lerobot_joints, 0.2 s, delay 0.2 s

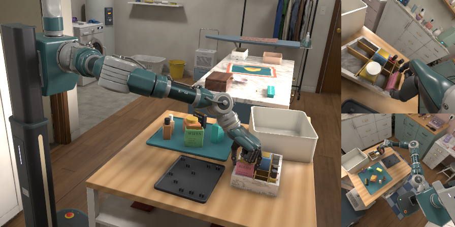R joints 76 117 -97 75 74 -44 46, 172 -810 87, 1 0 -100, 24 -97 0, 33, tips 15 15 125, 15 81 125, 6 45 63, -10 43 56, -22 42 51. Torso joints 656. Base. Camera -724 -1141 618, 76 54 -37, 59 -80 4
{"j1.pos": 76.4, "j2.pos": 117.2, "j3.pos": -96.8, "j4.pos": 74.6, "j5.pos": 74.4, "j6.pos": -43.6, "j7.pos": 46.4, "grip.pos": 35, "thumb_x.pos": 15.2, "thumb_y.pos": 14.5, "thumb_z.pos": 124.6, "index_x.pos": 15.3, "index_y.pos": 80.8, "index_z.pos": 125.5, "middle_x.pos": 6.5, "middle_y.pos": 45.0, "middle_z.pos": 62.8, "ring_x.pos": -10.0, "ring_y.pos": 42.6, "ring_z.pos": 55.9, "little_x.pos": -21.9, "little_y.pos": 42.2, "little_z.pos": 50.9, "t1.pos": 655.6, "forward.pos": 0.0, "left.pos": 0.0, "turn_left.pos": 0.0}

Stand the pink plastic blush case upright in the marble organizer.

{"j1.pos": 76.5, "j2.pos": 116.6, "j3.pos": -98.8, "j4.pos": 74.2, "j5.pos": 74.2, "j6.pos": -42.0, "j7.pos": 47.5, "grip.pos": 19, "thumb_x.pos": 16.3, "thumb_y.pos": 34.4, "thumb_z.pos": 121.6, "index_x.pos": 17.0, "index_y.pos": 61.2, "index_z.pos": 122.7, "middle_x.pos": 6.5, "middle_y.pos": 45.0, "middle_z.pos": 62.7, "ring_x.pos": -10.4, "ring_y.pos": 42.1, "ring_z.pos": 56.5, "little_x.pos": -21.6, "little_y.pos": 42.2, "little_z.pos": 50.7, "t1.pos": 655.6, "forward.pos": -0.1, "left.pos": 0.0, "turn_left.pos": 0.0}
